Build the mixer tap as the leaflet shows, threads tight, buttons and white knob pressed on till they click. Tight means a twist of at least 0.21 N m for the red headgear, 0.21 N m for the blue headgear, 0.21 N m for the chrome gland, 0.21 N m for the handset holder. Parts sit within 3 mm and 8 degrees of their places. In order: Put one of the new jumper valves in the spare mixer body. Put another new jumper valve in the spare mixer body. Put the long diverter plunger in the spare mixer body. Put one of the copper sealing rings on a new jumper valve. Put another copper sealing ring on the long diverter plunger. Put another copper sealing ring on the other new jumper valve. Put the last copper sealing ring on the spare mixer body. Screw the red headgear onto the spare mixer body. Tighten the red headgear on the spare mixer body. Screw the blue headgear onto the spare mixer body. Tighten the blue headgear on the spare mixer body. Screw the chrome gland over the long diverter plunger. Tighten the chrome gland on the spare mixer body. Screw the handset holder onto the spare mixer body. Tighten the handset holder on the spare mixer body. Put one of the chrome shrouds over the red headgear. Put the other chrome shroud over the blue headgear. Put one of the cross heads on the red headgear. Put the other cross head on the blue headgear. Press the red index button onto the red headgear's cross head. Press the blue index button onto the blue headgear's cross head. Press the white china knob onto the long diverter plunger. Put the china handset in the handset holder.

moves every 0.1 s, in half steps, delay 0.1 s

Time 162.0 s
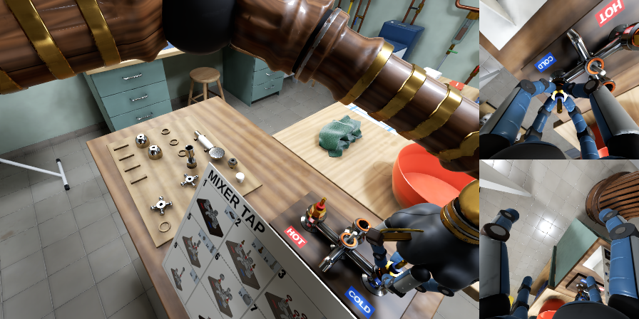C546 R569562157500600500459500591196t500390679i609500679m500609679r391500679e504497237 L576615288500600500431500572023t500522678i523500679m500479678r477501678e482515324

L497502499499582498500t501489495r513502494
L497502499499592498500t501490495i486503493m499510495
L497502499502594499500t501490495
L499502498502592499500t501490494r512502494
L499502498500592500500
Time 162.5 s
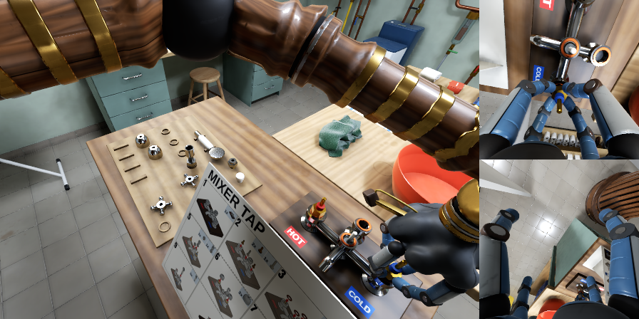C546 R569562157500600500459500591196t500390679i609500679m500609679r391500679e504497237 L576615288500600500499500600024t500522678i523500679m500479678r476501679e481517325

L499502498500594500500t501490495m499509495
L499502498500594500500t501490495
L499502498500594500500t501490495
L499502498502594499500t501490495
L498502497501594497500t501490495r512501495
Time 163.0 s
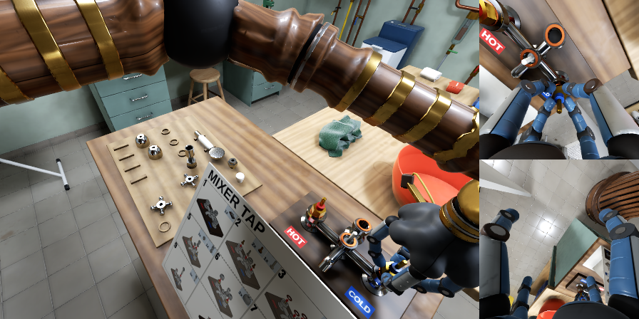C546 R569562157500600500459500591196t500390679i609500679m500609679r391500679e504497237 L576615288500600500578500563024t500522678i523500679m500478678r476501678e481520326

L498500497499594498500
L498500497500592500500
L498502497500592500500
L498502497500594500500t501490495i487504493m499510495
L498500497500594500500
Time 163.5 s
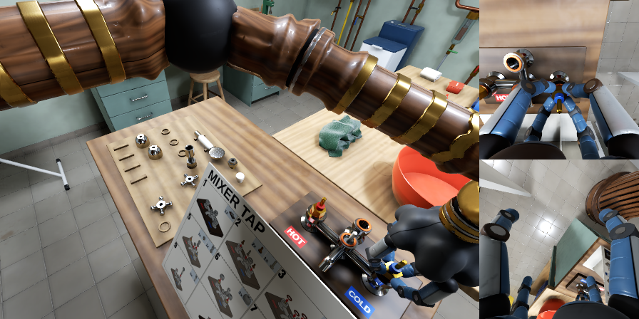C546 R569562157500600500459500591196t500390679i609500679m500609679r391500679e504497237 L576615288500600500598500478024t500522678i523500679m500478678r477501679e481522327

L498500497500592500500
L498500497500592500500
L496500498500594500500t501491495i487505494r511499494
L496500498500594500500
L498500497500592500500
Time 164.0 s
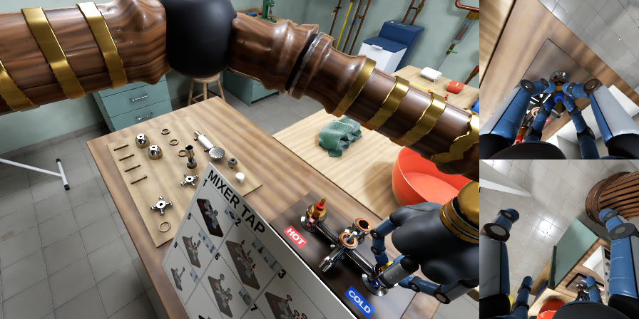C546 R569562157500600500459500591196t500390679i609500679m500609679r391500679e504497237 L576615288500600500543500410024t500522678i523500679m500478678r477501679e481523327

L498500497499592498500
L496500498499592498500t501491495r511499495
L496500498500592500500t501491495
L498500497502592499500t501490495
L498500497502592499500t501491495
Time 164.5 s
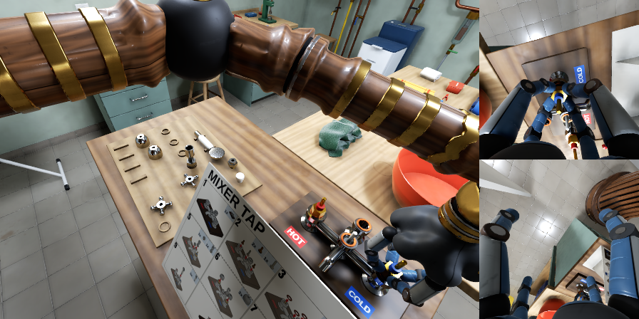C546 R569562157500600500459500591196t500390679i609500679m500609679r391500679e504497237 L576615288500600499456500410024t500521678i523500679m501478678r477501678e480525327

L497500499500592500500t501491496
L499500498501592502500t501491496
L499500498501592502500t501491496
L496500498500592500500t501491496
L497500499500592500500t501491495
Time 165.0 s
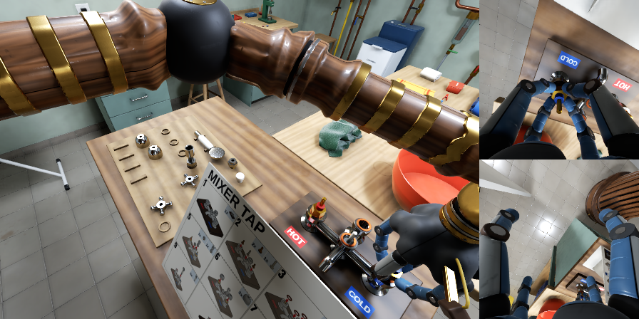C546 R569562157500600500459500591196t500390679i609500679m500609679r391500679e504497237 L576615288500600500402500479024t500522678i523500679m500478678r477501679e480526327

L497500499500572500500t501491495r512498495
L499500498502532499500t501491495
L499500498502506499500t501491495
L498500497500500500500t501491495
Lt501491495m499511494
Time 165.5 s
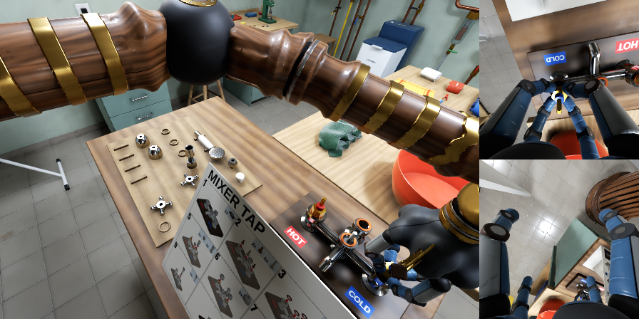C546 R569562157500600500459500591196t500390679i609500679m500609679r391500679e504497237 L576615288500600500404500529024t500522678i523500679m501478678r477501679e480526327

Lt501491495
Lt501491495
L497498499500500500500t501491496
Lt501491496
Lt501490495
Lt501491495
Lt501491495
Lt501491495
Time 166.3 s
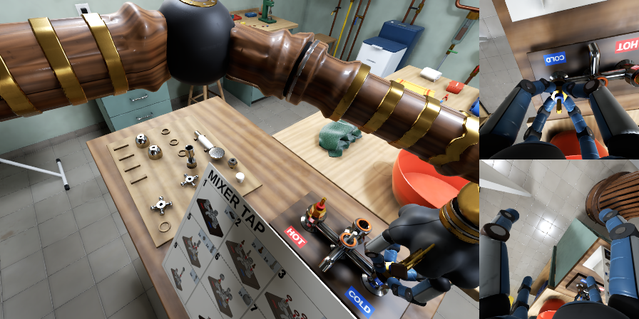C546 R569562157500600500459500591196t500390679i609500679m500609679r391500679e504497237 L576615288500600500404500529024t500522678i523501679m501478678r477501679e480526327

Lt501491495
Lt501491495
Lt501494497i490503496m499508496r508499496
L497500499500498500500t500498499i497501499m500502499r502500499
L498502497500486500500t500501500i501500500m500499500r499500500
L498502497500452500500t500501500i501500500m500499500r499500500
L497502499500422500500t500502500i502500500m499498500r498500500
L497500499500412500500t500502500i503500500m499498500r498500500
L497498499500410500500t500504500i505500500m499496500r496500500
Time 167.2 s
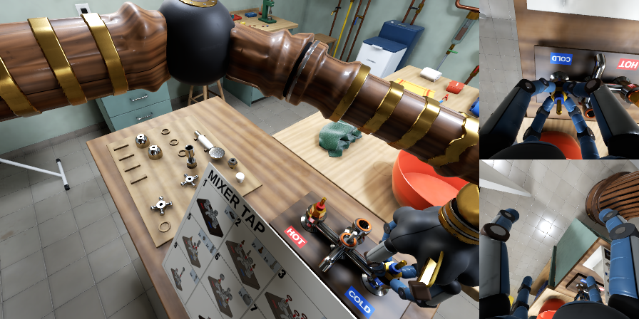C546 R569562157500600500459500591196t500390679i609500679m500609679r391500679e504497237 L576615288500600500400500495029t500524679i524501679m502476679r475501679e480526327

L497498499500408500500t500505500m498496500
L497498499500408500500t500503500
L499496498500410500500
L499496498500410500500
L499498498500410500500
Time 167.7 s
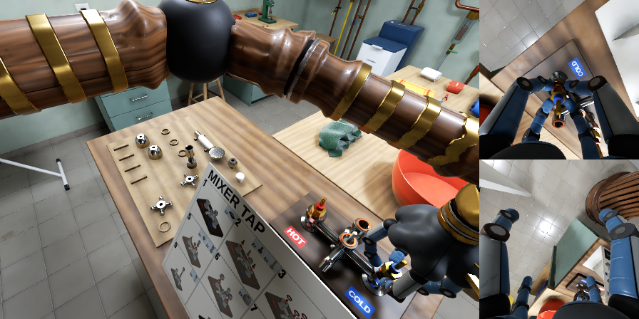C546 R569562157500600500459500591196t500390679i609500679m500609679r391500679e504497237 L576615288500600500441500420039t500529679i529501679m500471679r471500679e480525327

L497498499500410500500
L497498499500410500500
L497498499500408500500
L497500499500408500500
L498500497500410500500
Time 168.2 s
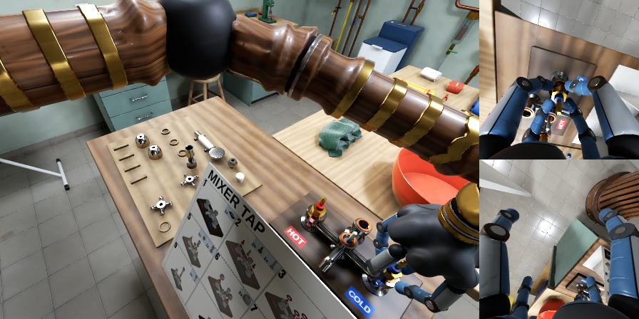C546 R569562157500600500459500591196t500390679i609500679m500609679r391500679e504497237 L576615288500600499525500403039t500529679i529501679m500470679r471500679e481524327

L498498497500410500500
L497496499502410499500
L497498499502410499500
L497498499500410500500
L499498498500410500500
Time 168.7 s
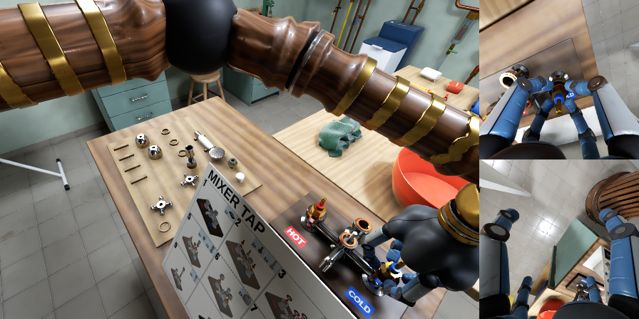C546 R569562157500600500459500591196t500390679i609500679m500609679r391500679e504497237 L576616288500600500591500458039t500529679i529501679m500470679r471501679e481522327

L499498498500410500500
L499498498500410500500
L497498499500410500500
L496498498500410500500
L496498498500408500500e507490489
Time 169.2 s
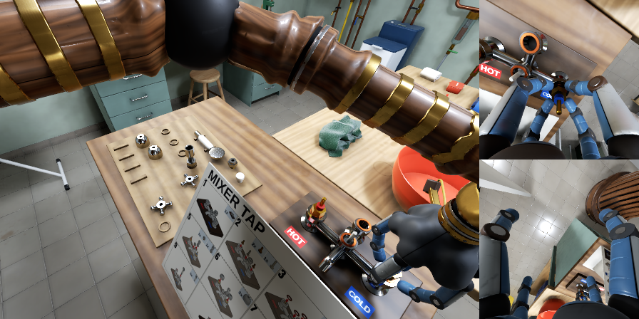C546 R569562157500600500459500591196t500390679i609500679m500609679r391500679e504497237 L576616288500600500590500544039t500529679i529501679m500470679r471501679e481520326

L499498498500408500500
L499498498500410500500
L497498499500410500500
L497498499500410500500
L497498499500410500500
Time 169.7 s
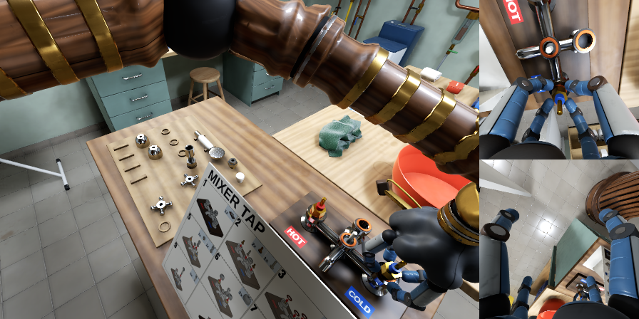C546 R569562157500600500459500591196t500390679i609500679m500609679r391500679e503497237 L576616288500600500523500597039t500529679i529501679m500470679r471500679e482516325

L499498498500410500500e510478482
L499498498500410500500e514466476
L499496498500408500500e511466475
L497498499498418501500
L497496499500454500500
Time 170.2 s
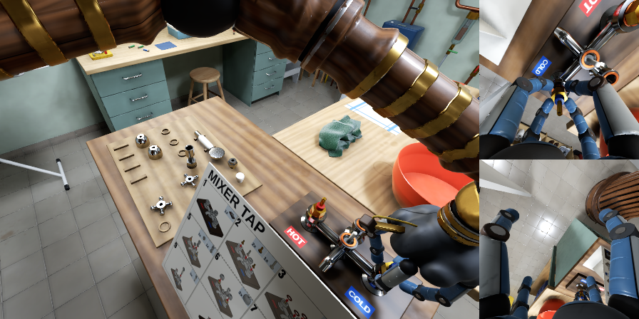C546 R569562157500600500459500591196t500390679i609500679m500609679r391500679e504497237 L576616288500600500438500579039t500529679i529501679m500470679r471500679e483507321

L497498499500486500500
hold
hold
L497498499500504500500i498499499m500501500r501500500
L497498499500506500500t500496500i494499499m500505500r505500500
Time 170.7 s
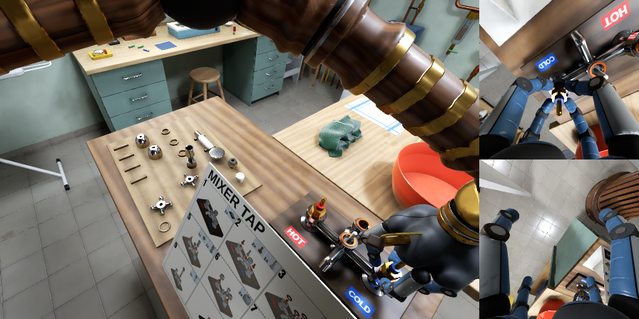C546 R569562157500600500459500591196t500390679i609500679m500609679r391500679e503497237 L576616288500600500423500564039t500529679i529501679m500470679r471500679e484506320

L499498498500508500500
L499498498500516500500t500496500i495500500m500505500r506500500
L497498499500546500500t500496500i495500500m500506500r506500500
L497498499500578500500t500501500i495500500m500503500r506499500
L496500498501592497500t500499500i499500500r502499499e498544515
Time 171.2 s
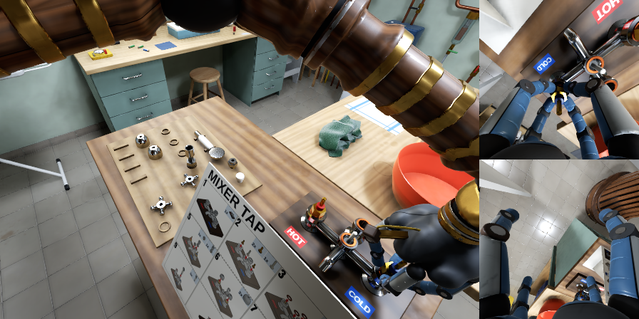C546 R569562157500600500459500591196t500390679i609500679m500609679r391500679e503497237 L576616288500600500438500578030t500525679i523500679m499475680r477501680e483507321

L496500498501594497500t500496498i495501497m501507496r507499496e491582528
L497500499500594500500t500491496i490501494m501511494r512499493e495584519
L497500499500594500500t500490495i487501493m501514493r516498492
L497498499502594499500
L497498499502594499500i487502493r515498492
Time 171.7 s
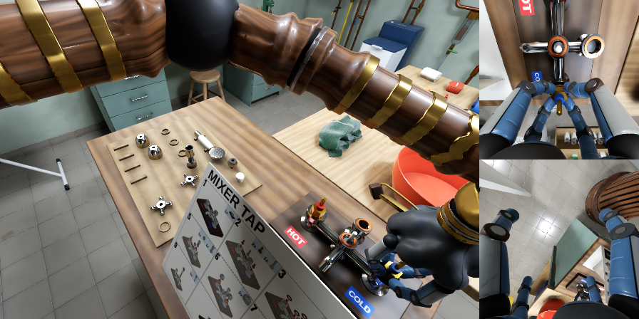C546 R569562157500600500459500591196t500390679i609500679m500609679r391500679e504497237 L576616288500600499524501597027t500524678i521499679m500477679r478501679e481521326

L497498499500594500500
L497498499500594500500i487503493m500512494
L497498499502594499500
L497498499502594499500
L497498499500592500500
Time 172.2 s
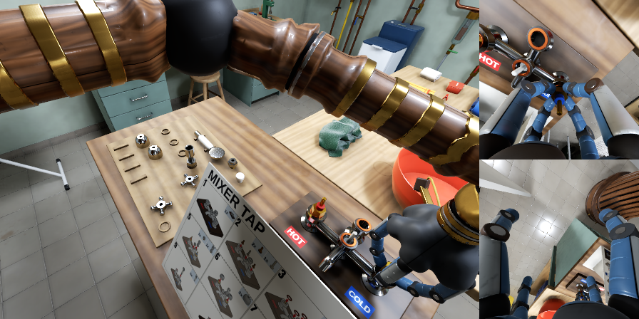C546 R569562157500600500459500591196t500390679i609500679m500609679r391500679e504497237 L576616288500600500592500540026t500524678i521499678m500478679r478501679e481522327

L497498499500592500500
L499498498500594500500
L498498497500594500500
L496498498499594498500
L496498498499594498500i487504493m498512494
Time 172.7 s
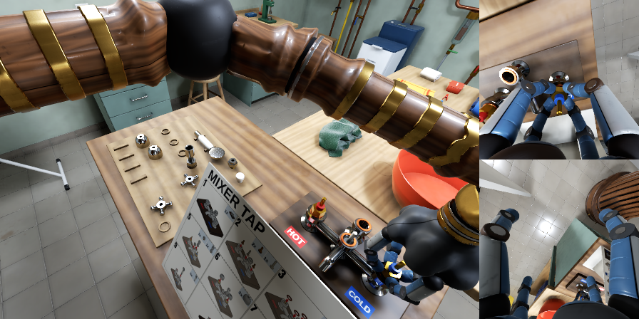C546 R569562157500600500459500591196t500390679i609500679m500609679r391500679e503497237 L576616288500600500588500452026t500524678i522499678m500478679r478501679e481524327

L496498498502594499500
L498498497502594499500
L498498497500594500500
L496498498500592500500
L496498498500590500500
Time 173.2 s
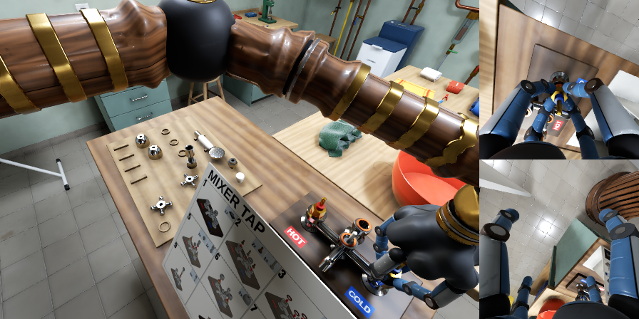C546 R569562157500600500459500591196t500390679i609500679m500609679r391500679e503497237 L576616288501600500515500401026t500524678i522499678m500478679r479501679e480525327

L496498498500590500500
L496498498500590500500
L496498498500590500500
L496498498500590500500
L496498498500588500500i487505493r514497493
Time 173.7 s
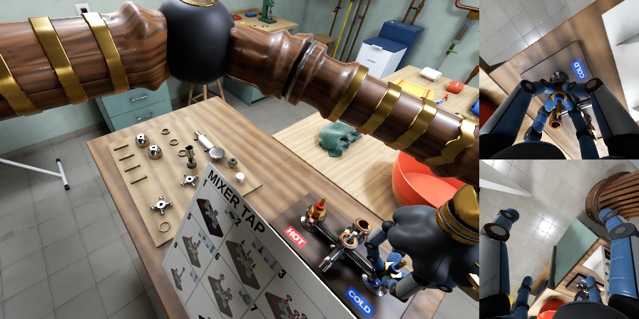C546 R569562157500600500459500591196t500390679i609500679m500609679r391500679e504497237 L576616288501600500440500420026t500524678i522499678m500478679r479501679e480526328

L496498498501588502500
L496498498501590502500
L496498498500590500500
L496498498500584500500
L496498498502550499500
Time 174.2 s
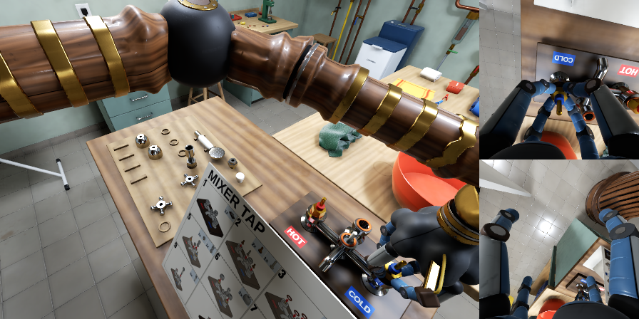C546 R569562157500600500459500591196t500390679i609500679m500609679r391500679e503497237 L576616288500600499400500503026t500524678i522499678m500478679r478501679e480527327

L496498498500516500500
L495498499500502500500
hold
hold
L497498499500500500500i487506493m497512494r515497492
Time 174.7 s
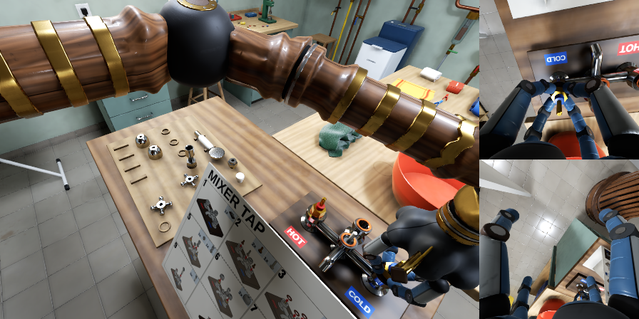C546 R569562157500600500459500591196t500390679i609500679m500609679r391500679e503497237 L576616288501600500403501526026t500523678i521499678m500477679r478501679e480527328

hold
hold
hold
L497498499500500500500
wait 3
L497498499500496500500t500494497i490504495m498508496r510497495
L496498498500488500500t500498499i497501499m499502499r503499499
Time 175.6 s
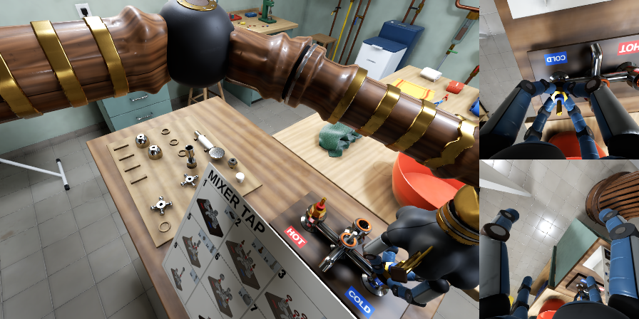C546 R569562157500600500459500591196t500390679i609500679m500609679r391500679e504497237 L576616288501600500404501526026t500523678i522499678m499478679r478501679e480527328

L496498498500458500500t500501500i501500500m500499500r499500500
L497498499500424500500t500501500i501500500m500499500r499500500
L497498499500412500500t500502500i502501500m500499500r498500500
L497498499500410500500t500502500i502500500m499498500r498500500
L497498499498410501500t500504499i504500499m499497499r496500499
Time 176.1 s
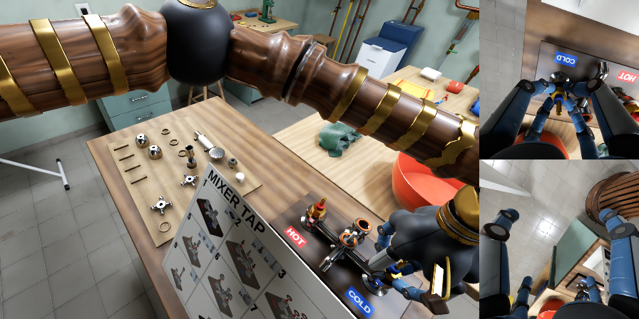C546 R569562157500600500459500591196t500390679i609500679m500609679r391500679e503497237 L576616288501600500403501477031t500526679i524499679m500475679r476501680e480526327

L497498499498410501500t500502499
L497498499500410500500t500501500i502500500
L498498497500410500500
L498498497500410500500i502500501r498500501
L497496499500410500500m500499500r498500500
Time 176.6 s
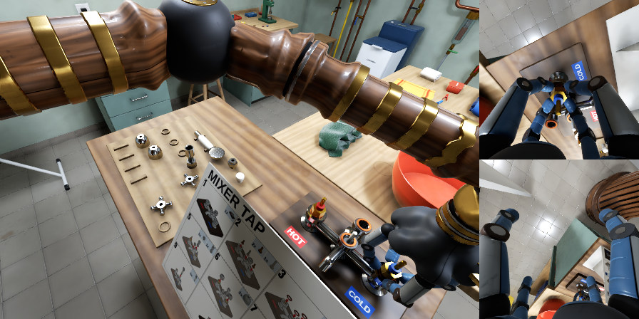C546 R569562157500600500459500591196t500390679i609500679m500609679r391500679e504497237 L576616288500600500456500410037t500528678i527500678m499472678r472501679e480526327

L497496499500410500500t500501500
L499498498500410500500r499499500
L499498498500410500500
L497498499500410500500
L497498499500410500500
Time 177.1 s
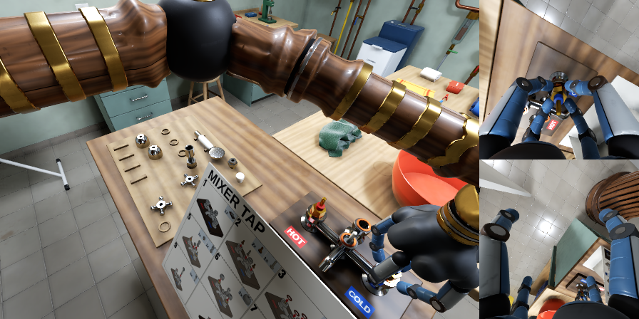C546 R569562157500600500459500591196t500390679i609500679m500609679r391500679e504497237 L576616288500600500542500409039t500529678i529500679m499471678r471500679e481524327

L497498499500410500500t500500501
L499498498500410500500
L499498498502410499500
L497498499502410499500
L496498498500410500500
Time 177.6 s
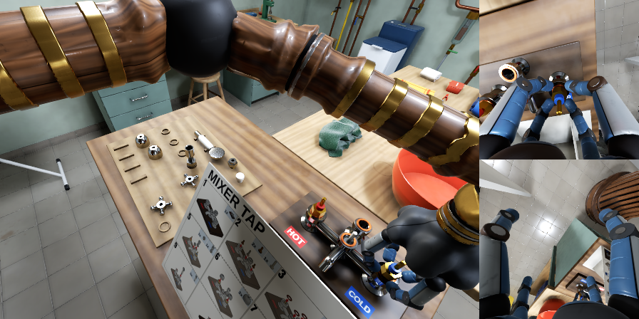C546 R569562157500600500459500591196t500390679i609500679m500609679r391500679e504497237 L576616288500600500597500475039t500529679i529500679m500471678r470500679e481522327

L497498499500410500500
L499498498500410500500
L499496498500410500500
L499498498500412500500
L497498499500412500500
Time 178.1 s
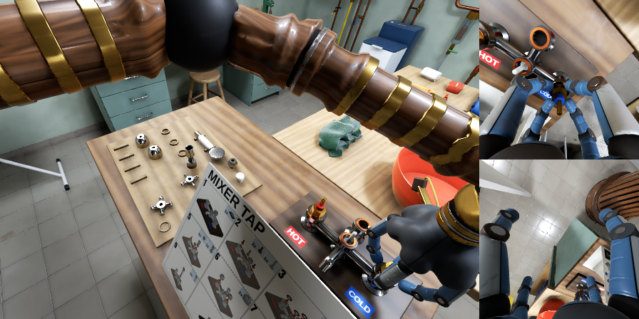C546 R569562157500600500459500591196t500390679i609500679m500609679r391500679e504497237 L576616288500600500581500559039t500529679i529500679m500471678r470500679e481520326

L496498498500410500500
L498498497500408500500e508482486
L499498498500408500500e513466478
L499496498500406500500
L497496499500406500500
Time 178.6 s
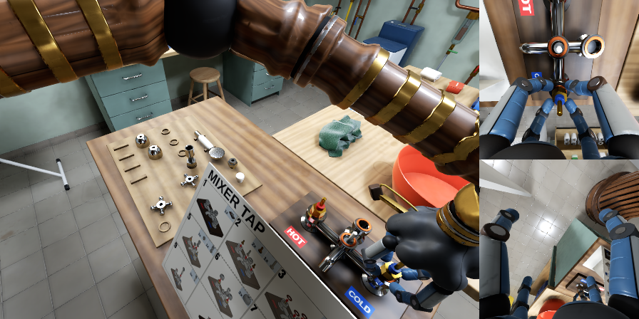C546 R569562157500600500459500591196t500390679i609500679m500609679r391500679e503497237 L576616288500600500506500600039t500529679i529500679m499471678r470500679e482514324

L497498499498406501500e509482483
L498498501500406500500
L499496498500420500500
L497498499500458500500
L497498499
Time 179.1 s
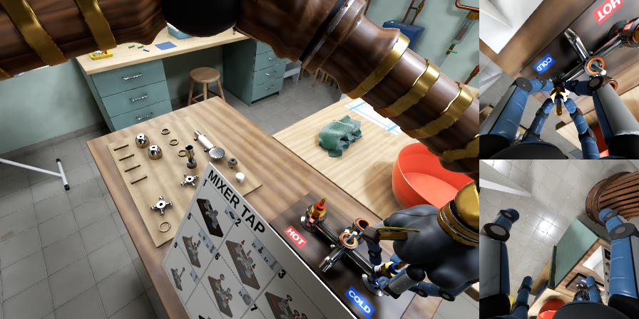C546 R569562157500600500459500591196t500390679i609500679m500609679r391500679e504497237 L576616288500600500427500568039t500529679i529500679m499471678r470500679e483508321

hold
hold
L499498498499502498500t500498500i498500500m500501501r502500500
L499498498499506498500t500494500i495500500m500504501r505500500
L497498499500508500500m500505500r505500500
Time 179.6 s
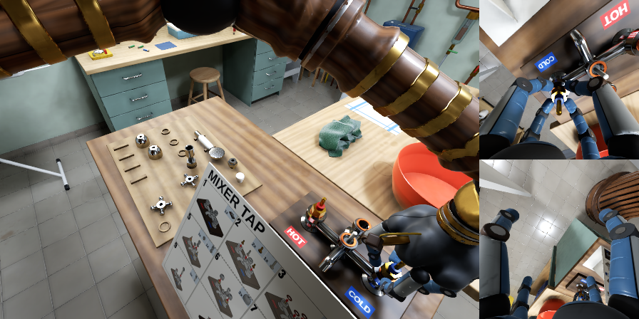C546 R569562157500600500459500591196t500390679i609500679m500609679r391500679e504497237 L576616288501600500424501565037t500528679i528500679m500471679r471500679e483508321

L497498499500514500500t500494500i495500500m501506500r505500500
L496498498500546500500t500499500i495500500m501506500r505500500
L496498498500580500500t500500499i495500500m501501499r505500500
L499500498500592500500i494500500r501500500e501548509
L499500498502594499500t500495498i496500498m501507497r504500498e498558513
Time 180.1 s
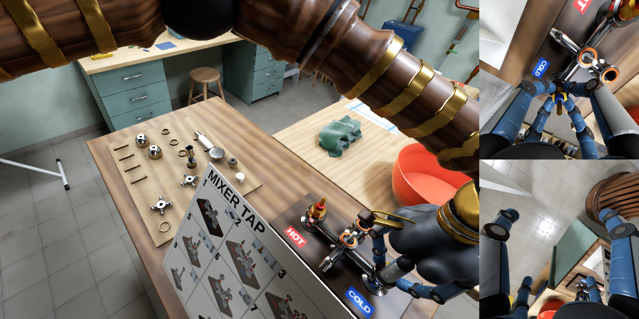C546 R569562157500600500459500591196t500390679i609500679m500609679r391500679e504497237 L576616288500600499461501592031t500525680i522499680m500475680r477500680e483510322

L497500499502594499500t500491497i492501495m500512496r509499495e497554511
L497500499502594499500t500488495i487502491m500516493r514499492
L499500498500594500500i486503492r515499492
L499498498500594500500m500515493
L499498498501594497500m500515493r514498493
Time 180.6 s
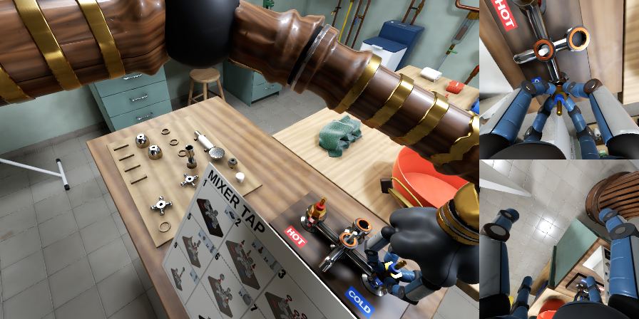C546 R569562157500600500459500591196t500390679i609500679m500609679r391500679e504497237 L576616288500600500549500587026t500523679i521498679m500477679r478501679e481519326

L498498497501594497500
L496498498500594500500
L499498498500594500500
L498498497502594499500
L496498498502594499500
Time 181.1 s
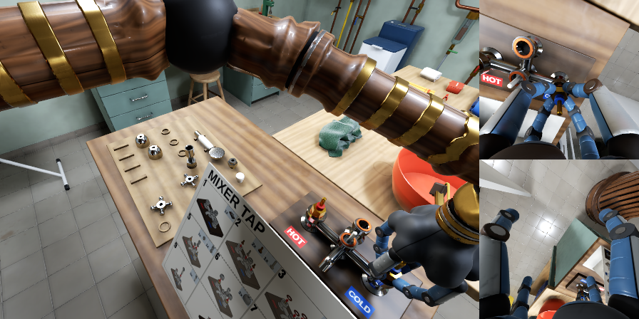C546 R569562157500600500459500591196t500390679i609500679m500609679r391500679e504497237 L576616288500600500599500514026t500523679i521499679m500478679r478501679e481522327

L496498498500594500500i486504493m499515493r514497493
L496498498500594500500
L496498498500594500500
L496498498500594500500
L496498498500592500500
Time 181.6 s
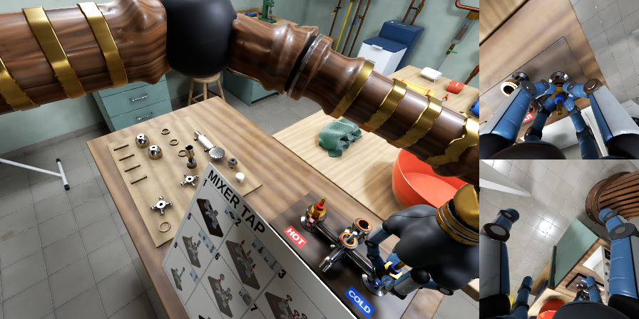C546 R569562157500600500459500591196t500390679i609500679m500609679r391500679e504497237 L576616288500600500571500429026t500523679i521499679m501478679r478501679e481523327

L496498498500590500500
L496498498500590500500i486505492r513496493
L496498498500592500500
L496498498500594500500
L496498498500592500500
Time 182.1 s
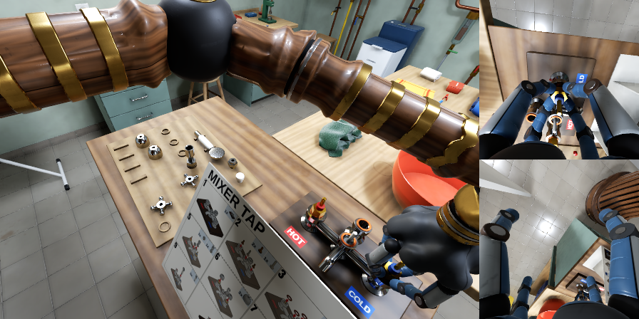C546 R569562157500600500459500591196t500390679i609500679m500609679r391500679e504497237 L576616288500600500489500401026t500523679i521499679m501478679r478501679e480525327

L496498498500590500500
L496498498500590500500i486506492m498516492
L496498498500592500500
L497498499500594500500
L497498499500594500500
